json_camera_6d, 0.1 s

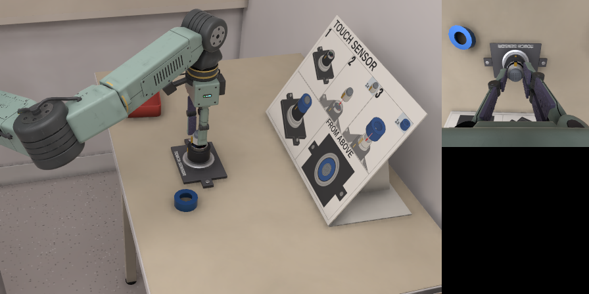R -46 -33 1330, -6 79 61, -29 -60 75, 30. Base. Camera 874, 6 -79 -61
{"arm": {"position": [-0.046, -0.033, 1.330], "rotation": [-0.957, 0.133, -0.259, -0.286, -0.598, 0.749], "gripper": 0.030}, "base": [0.000, 0.000, 0.000]}

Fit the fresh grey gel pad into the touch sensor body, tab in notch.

{"arm": {"position": [-0.046, -0.033, 1.330], "rotation": [-0.957, 0.132, -0.258, -0.285, -0.598, 0.749], "gripper": 0.022}, "base": [0.000, 0.000, 0.000]}
